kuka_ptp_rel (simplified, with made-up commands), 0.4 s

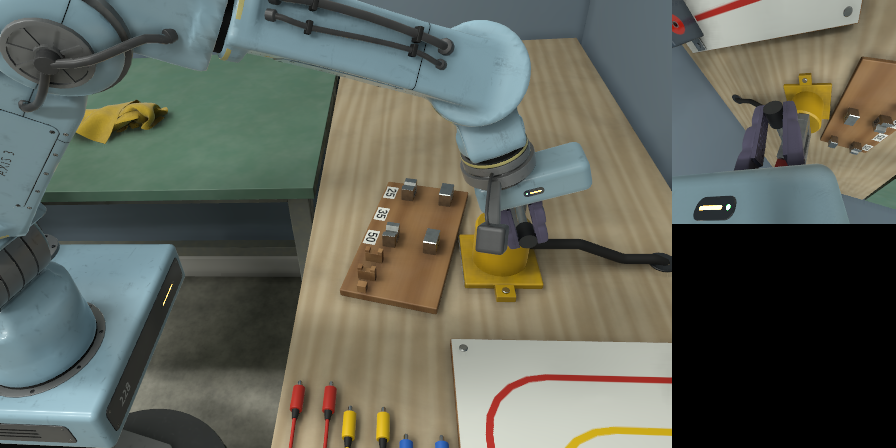R joints 18 38 33 84 -44 56 -83, 683 16 962, 31 0 -95, -95 0 -31, 17. Torso joints 437. Base. Camera 561 -437 1365, -12 76 -64, 99 9 -9

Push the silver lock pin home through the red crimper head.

PTP_REL {A1 -1.09, A2 -0.01, A3 -0.24, A4 -0.04, A5 -0.23, A6 0.10, A7 0.98}
GRIP(0.0)
